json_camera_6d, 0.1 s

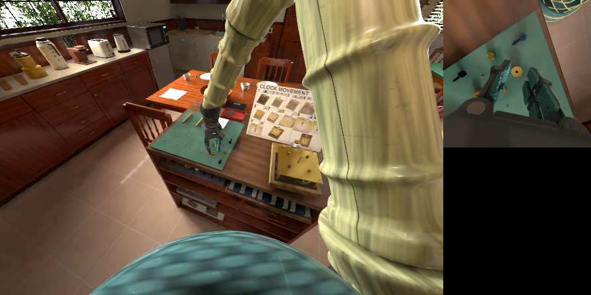R -45 1 765, 0 71 71, -93 27 -27, 36. Base. Camera 607, 0 -70 -71
{"arm": {"position": [-0.045, 0.001, 0.765], "rotation": [0.379, 0.655, -0.653, -0.925, 0.270, -0.266], "gripper": 0.036}, "base": [0.000, 0.000, 0.000]}

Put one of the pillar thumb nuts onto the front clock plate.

{"arm": {"position": [-0.043, 0.011, 0.776], "rotation": [0.379, 0.655, -0.653, -0.925, 0.270, -0.266], "gripper": 0.029}, "base": [0.000, 0.000, 0.000]}
